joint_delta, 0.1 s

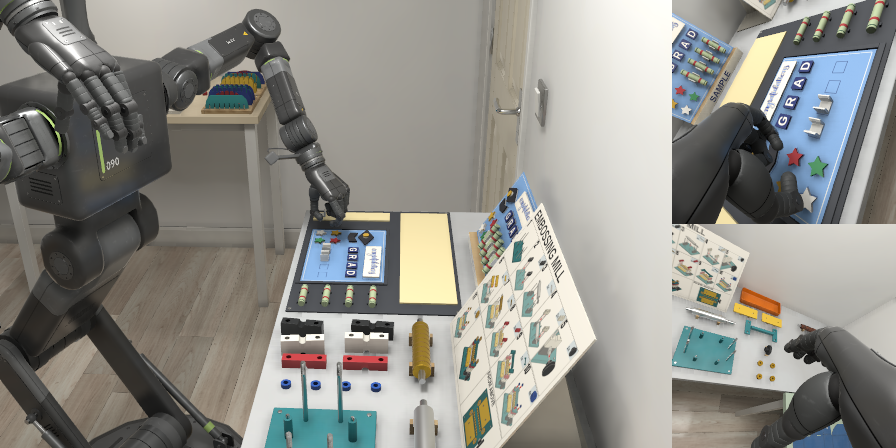R joints 114 58 -52 82 -102 115 -161, 424 -407 527, -1 0 -100, 100 0 -1, 96, tips 15 -12 123, 21 106 124, 4 106 125, -13 107 122, -28 104 102. L joints -9 100 -30 128 34 -23 54, 324 357 41, 0 1 -100, -95 32 0, 15, tips 17 -26 107, 17 -68 108, 6 -43 74, -10 -40 66, -22 -39 59. Torso joints 326. Base. Camera 1080 -1048 818, -42 80 -44, 89 45 -2

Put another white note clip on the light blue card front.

L432607477428523716436501t499501499m500500500r500500500l501500500 B500500500
